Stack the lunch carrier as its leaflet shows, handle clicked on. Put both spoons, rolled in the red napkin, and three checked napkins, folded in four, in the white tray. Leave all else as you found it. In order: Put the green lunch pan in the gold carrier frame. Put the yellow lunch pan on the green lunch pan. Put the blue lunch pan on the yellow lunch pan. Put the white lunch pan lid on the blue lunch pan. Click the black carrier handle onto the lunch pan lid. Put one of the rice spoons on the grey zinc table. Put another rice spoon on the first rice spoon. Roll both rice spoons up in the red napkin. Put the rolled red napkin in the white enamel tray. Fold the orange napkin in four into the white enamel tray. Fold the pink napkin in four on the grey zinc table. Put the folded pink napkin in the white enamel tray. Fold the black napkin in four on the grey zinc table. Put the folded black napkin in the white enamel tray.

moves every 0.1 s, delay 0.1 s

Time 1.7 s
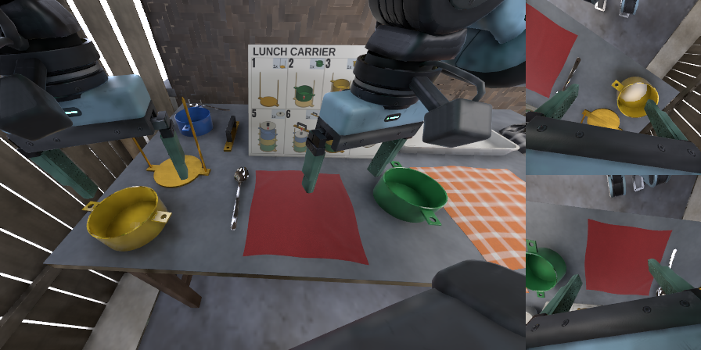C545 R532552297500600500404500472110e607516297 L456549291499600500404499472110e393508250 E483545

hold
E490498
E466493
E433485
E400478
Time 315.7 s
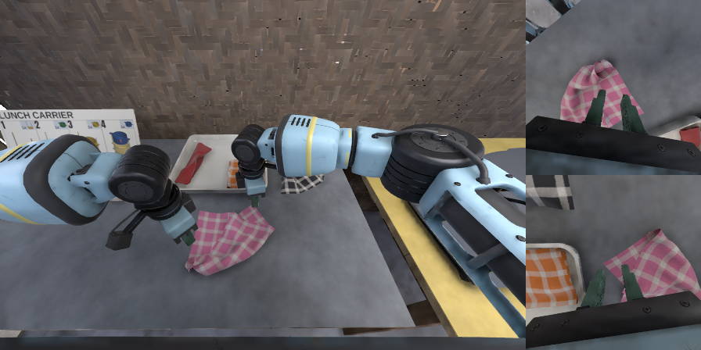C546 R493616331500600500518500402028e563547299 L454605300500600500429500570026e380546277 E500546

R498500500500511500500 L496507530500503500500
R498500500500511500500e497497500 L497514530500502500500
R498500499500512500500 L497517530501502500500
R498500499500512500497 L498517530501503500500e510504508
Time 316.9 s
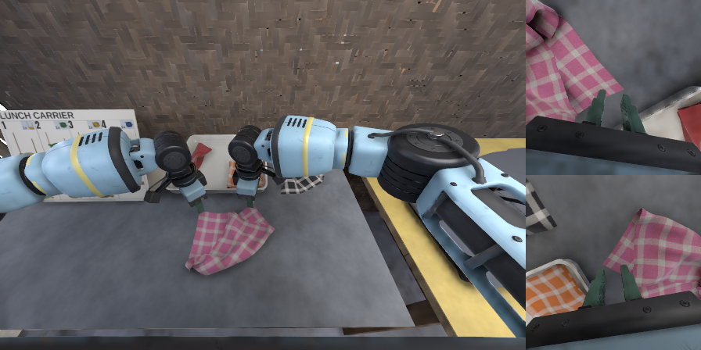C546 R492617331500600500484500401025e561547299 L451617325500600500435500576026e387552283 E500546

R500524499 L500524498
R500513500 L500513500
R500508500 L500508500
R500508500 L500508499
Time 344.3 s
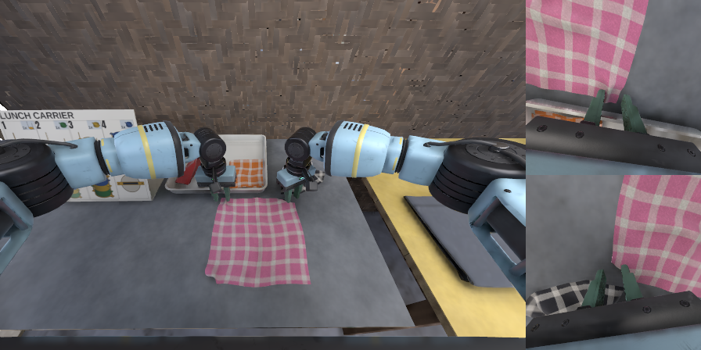C546 R526624340500600494413497450026e585551296 L466624338500600495400500501028e408550295 E500546

R502488497502496500500 L498482497503509500500e492487497
R503486496502495500504 L497482496503509500503e492486497
R503485496502494500500 L497483496502509500500
R502485495502494500500 L498484495501510500500
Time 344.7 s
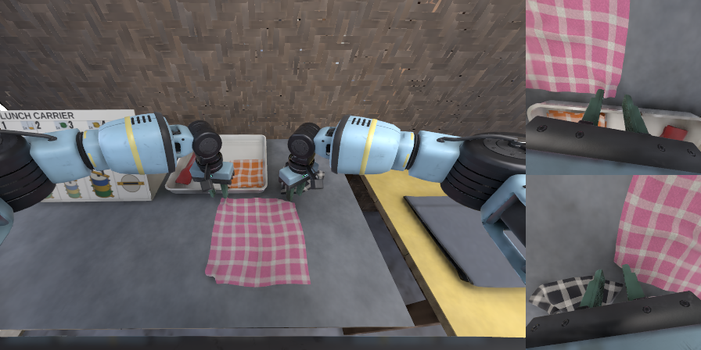C546 R527618338500600498417499444030e589547295 L465616337500600499401500516031e404544293 E500546

R502485495502494500500 L499485491501513500500
R503486493502493500500 L498488485501517500500
R503487488501491500500 L498489482500519500500
R502488483500488500503e510489496 L499489482500519500503
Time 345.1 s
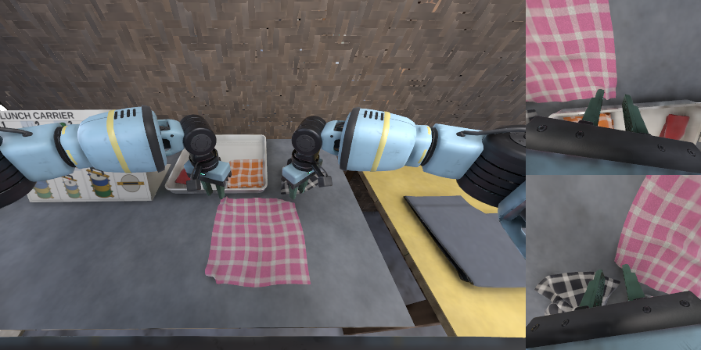C546 R528612335500600501424500435030e593543294 L464610331500600500408500538031e400541291 E500546

R502489481500486500500 L499490483500518500500
R502489481500486500500 L498490483499518500500
R502489481499486500500 L498489482499519500500e492492495
R502489481499486500500 L499489482500519500500e493490495
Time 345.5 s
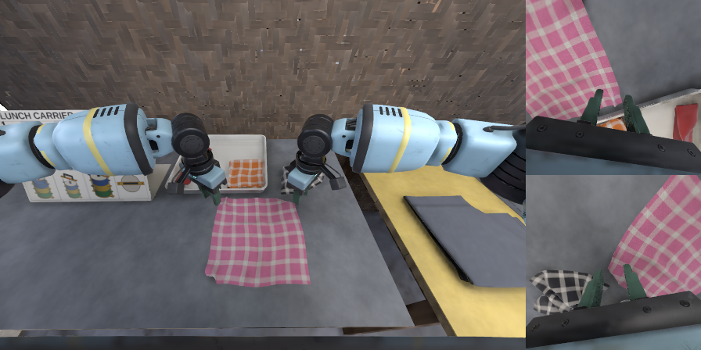C546 R529607327500600500439500421033e598540292 L464605324500600500422500562034e396539289 E500546

R502489481500486500500 L499490483500518500500
R502488482500486500500 L499489483500518500500
R502489482500486500503 L498490482500519500500
R502489482500487500500 L498491483500519500500
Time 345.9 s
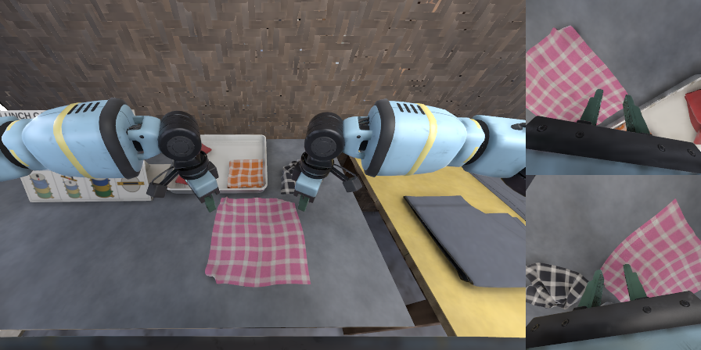C546 R530602319499600501457500410034e601537290 L463601316500600501442500581034e392536286 E500546

R502491482500487499500 L500494485499518500500
R501494482499487499500 L501497486499517501500
R499497483499487500500 L501500487500517501500
R499499484500488500500e503496498 L501501487500517500500
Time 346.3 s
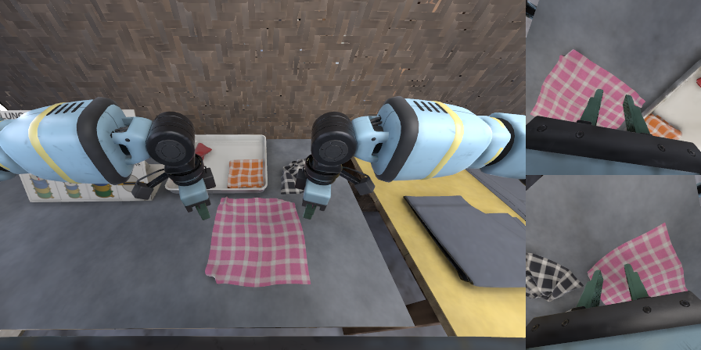C546 R530599311500600500475500403036e604536288 L463599310500600500465500594034e391536285 E500546

R498500485500488500500 L502500487500518500500
R498500485500488500500 L502500487500518500500e499498499
R498500485500488500500 L502500487500517500500e500495499
R499500486500488500500 L501500488500516500500e497498498
